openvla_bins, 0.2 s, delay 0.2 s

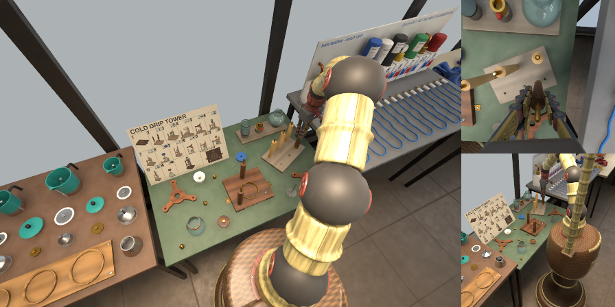R 350 -96 1050, 0 57 82, 87 -40 28, 23. Base. Head -23 55. Camera 962, 0 -57 -82

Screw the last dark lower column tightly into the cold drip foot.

107 150 111 128 88 70 26 128 128 128 128 128
